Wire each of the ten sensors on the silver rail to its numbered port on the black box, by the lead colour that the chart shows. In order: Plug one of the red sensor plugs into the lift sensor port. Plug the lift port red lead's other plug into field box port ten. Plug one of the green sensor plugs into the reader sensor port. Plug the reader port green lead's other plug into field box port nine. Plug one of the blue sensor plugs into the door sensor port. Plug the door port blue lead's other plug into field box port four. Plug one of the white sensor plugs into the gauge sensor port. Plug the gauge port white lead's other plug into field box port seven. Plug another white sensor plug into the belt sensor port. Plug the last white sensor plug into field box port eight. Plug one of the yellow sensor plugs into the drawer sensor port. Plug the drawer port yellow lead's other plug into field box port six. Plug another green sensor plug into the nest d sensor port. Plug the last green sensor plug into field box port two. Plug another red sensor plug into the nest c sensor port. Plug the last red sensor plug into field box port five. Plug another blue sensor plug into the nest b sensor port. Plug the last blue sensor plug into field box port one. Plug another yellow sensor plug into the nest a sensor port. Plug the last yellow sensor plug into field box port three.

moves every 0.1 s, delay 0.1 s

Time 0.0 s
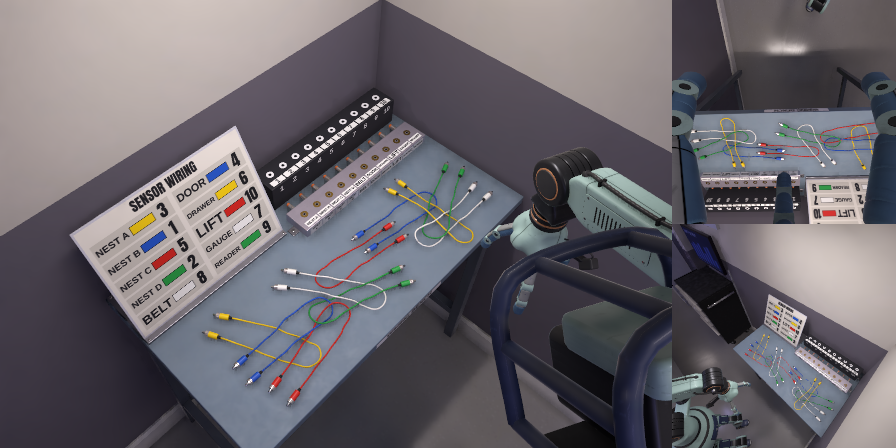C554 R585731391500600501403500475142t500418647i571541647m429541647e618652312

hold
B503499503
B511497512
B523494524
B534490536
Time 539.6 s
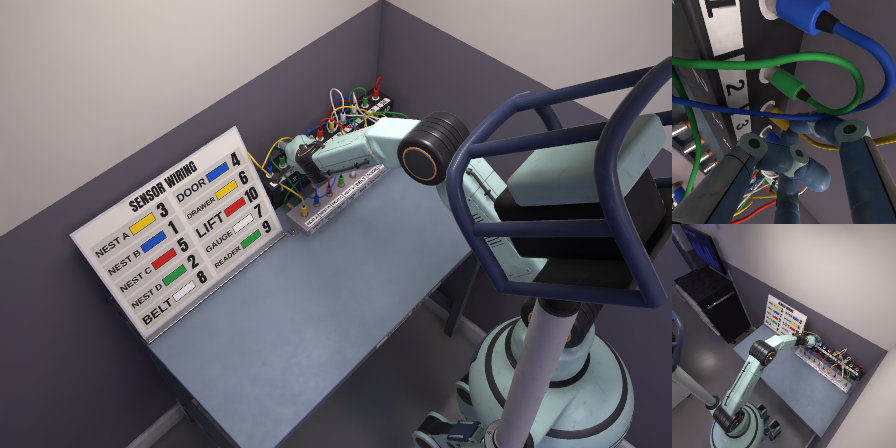C554 R473787517474562574487422561020t500528601i510509643m493510644e543694430

R500512502
R500511502
R500508502
R500504503
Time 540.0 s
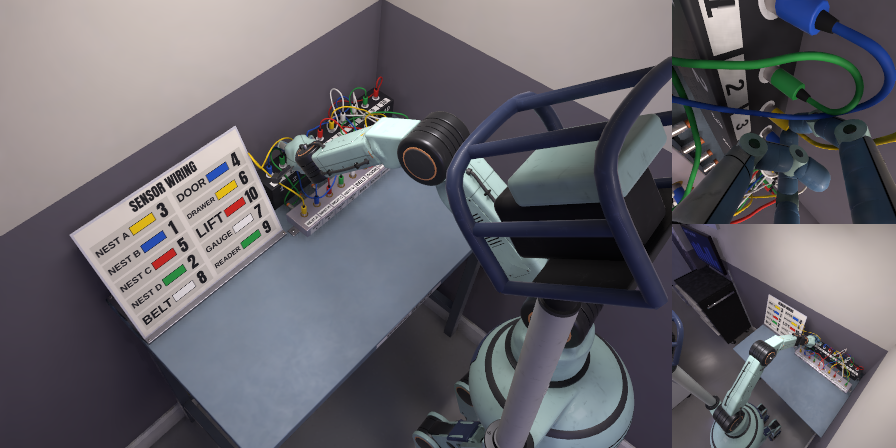C554 R473787517474562574487422561019t500528601i510508643m493510643e543694430

R500498503
R500494503
R500494502
R500494501
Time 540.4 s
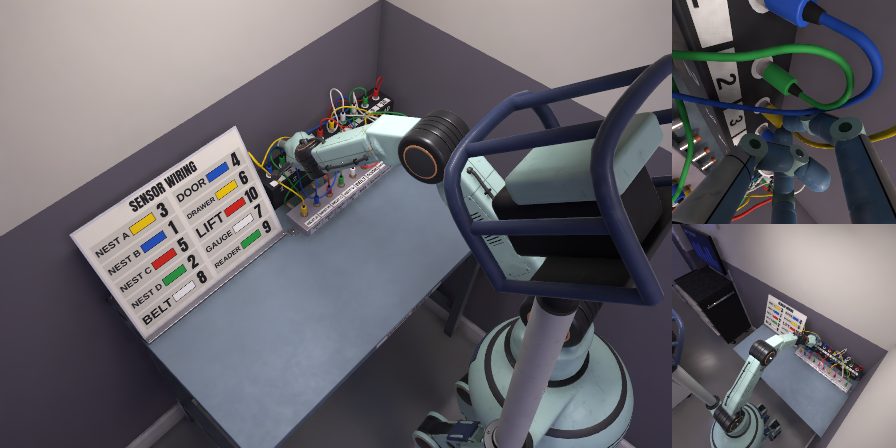C554 R473785518475563573486423562014t500528601i509501642m492502643e544693429

Rt500500501i486499492m515498492
Ri487501493
Rt500500502m514500493
hold
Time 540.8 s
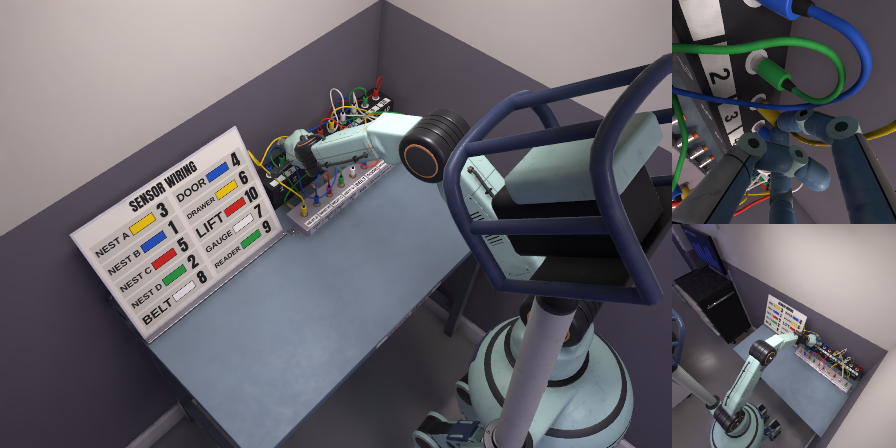C554 R473784518475563573486423562013t500528601i508498641m493499642e544693429

Ri507504502m493504502
Rt500500498i509505500m491505500
Ri508504499m492505499
Ri510507503m489507502
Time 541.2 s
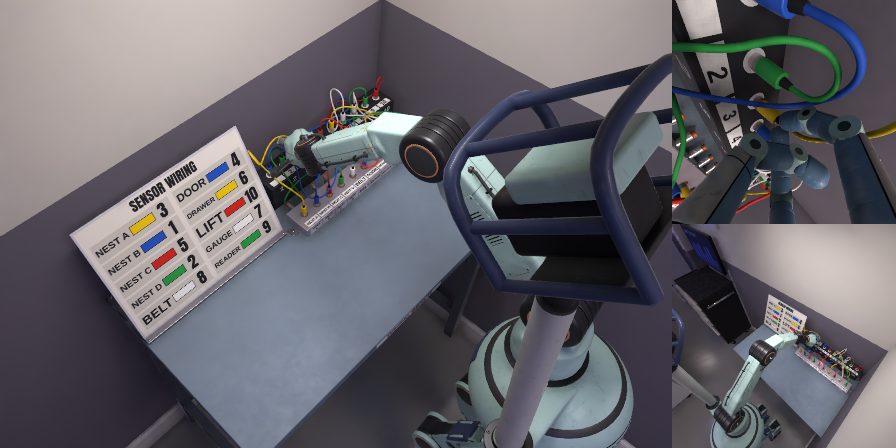C554 R473783518475563573486423562017t500528602i511500641m490501642e544693429

Ri504506505m496505504
R500501500i499504504m500504504
Rt500500501i497503503m503502503
hold
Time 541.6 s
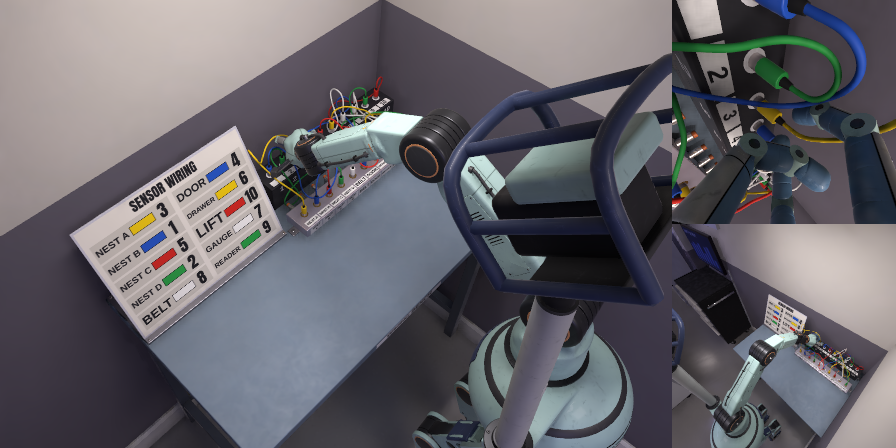C554 R473784518475563573486423562029t500528600i518507645m482508645e544693429

Rt500500502
Ri499500501
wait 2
R505495488
R510490475
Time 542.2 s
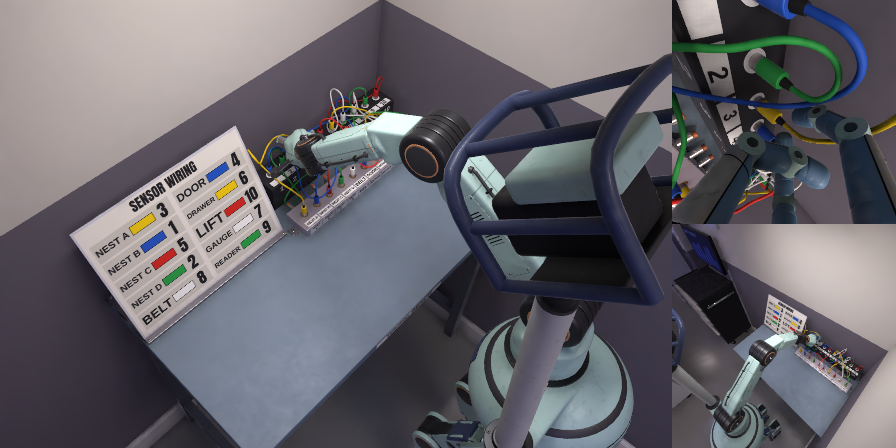C554 R473784518475563573486423562026t500528603i515508647m485508646e544693429

R515485464
R518484458499500499500
R521483455497500498500
R523485456494500497500
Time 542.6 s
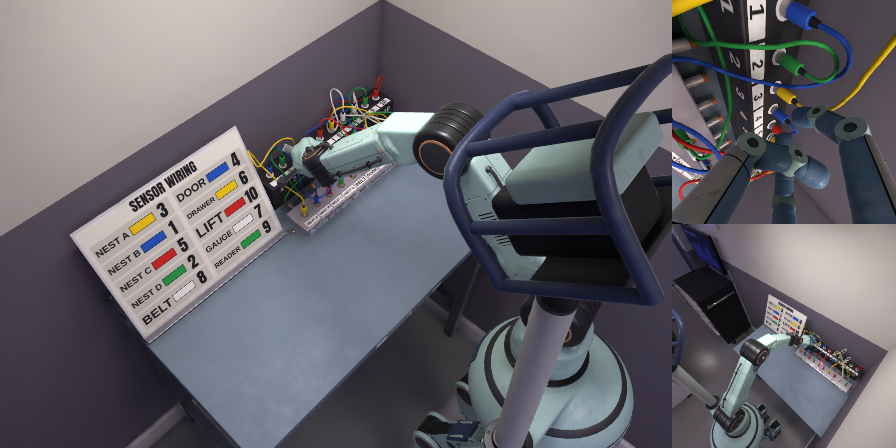C554 R479778504475563573486423562026t500528603i515508647m485508646e549681421

R526486457493500496500
R528489457492499496500
R531491459491499496500
R532493460490499495500
